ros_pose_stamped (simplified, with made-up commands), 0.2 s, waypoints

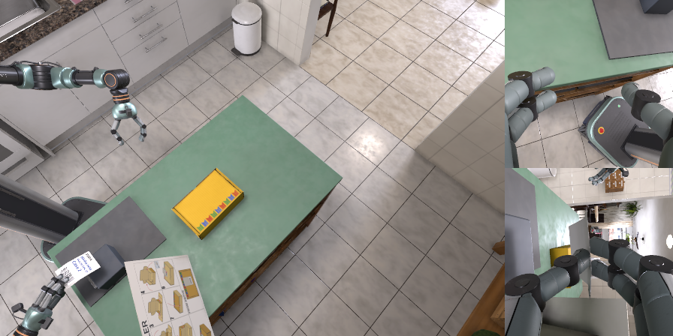R 514 -238 212, 18 98 -11, 6 10 99, 0, tips 0 -6 145, 12 7 146, -12 6 146. L 522 310 189, 23 -67 -71, -73 -60 33, 59, tips 0 39 146, 12 -38 146, -12 -38 147. Base. Camera 1138 -172 1251, -10 40 -91, 98 22 -1
right_pose: {position: {x: 0.5135, y: -0.2385, z: 0.2117}, orientation: {x: 0.082, y: 0.739, z: 0.667, w: 0.045}}
right_gripper: {position: 0.0000}
right_thumb: {thumb_x: 0.0000, thumb_y: -0.0059, thumb_z: 0.1448}
right_index: {index_x: 0.0115, index_y: 0.0069, index_z: 0.1463}
right_middle: {middle_x: -0.0115, middle_y: 0.0065, middle_z: 0.1464}
left_pose: {position: {x: 0.5222, y: 0.3103, z: 0.1891}, orientation: {x: 0.860, y: -0.340, z: 0.249, w: 0.289}}
left_gripper: {position: 0.0593}
left_thumb: {thumb_x: 0.0000, thumb_y: 0.0386, thumb_z: 0.1457}
left_index: {index_x: 0.0115, index_y: -0.0378, index_z: 0.1464}
left_middle: {middle_x: -0.0115, middle_y: -0.0378, middle_z: 0.1467}
base: {forward: 0.0000, left: 0.0000, turn_left: 0.000}

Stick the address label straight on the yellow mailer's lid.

right_pose: {position: {x: 0.5142, y: -0.2374, z: 0.2119}, orientation: {x: 0.082, y: 0.740, z: 0.666, w: 0.044}}
right_thumb: {thumb_x: 0.0000, thumb_y: 0.0054, thumb_z: 0.1397}
right_index: {index_x: 0.0115, index_y: -0.0023, index_z: 0.1425}
right_middle: {middle_x: -0.0115, middle_y: -0.0021, middle_z: 0.1428}
left_pose: {position: {x: 0.5228, y: 0.3112, z: 0.1885}, orientation: {x: 0.859, y: -0.340, z: 0.249, w: 0.290}}
left_gripper: {position: 0.0594}
left_thumb: {thumb_x: 0.0000, thumb_y: 0.0384, thumb_z: 0.1457}
left_index: {index_x: 0.0115, index_y: -0.0384, index_z: 0.1464}
left_middle: {middle_x: -0.0115, middle_y: -0.0375, middle_z: 0.1467}
base: {forward: 0.0066, left: 0.0156, turn_left: -0.010}
